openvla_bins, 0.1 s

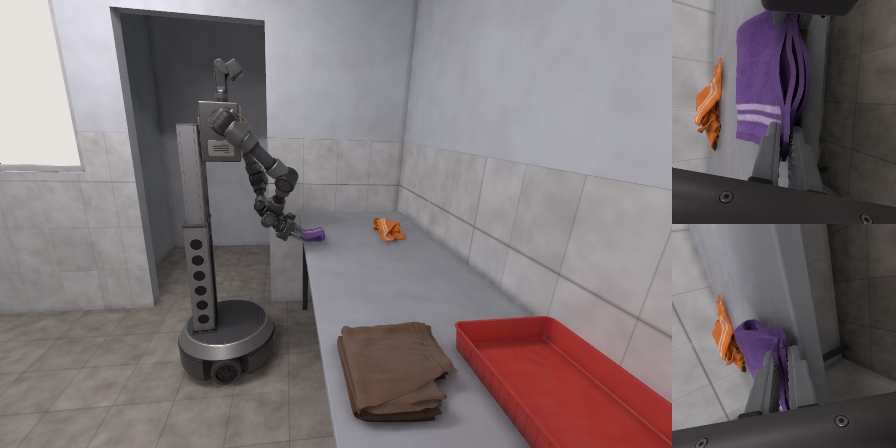R -187 75 1776, 85 44 28, -50 84 19, 10. L -203 41 1880, 85 53 -1, -49 80 35, 9. Base. Camera 638, 4 -95 -30

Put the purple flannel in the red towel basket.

128 126 127 128 127 130 11 128 126 127 128 128 128 11 128 128 128
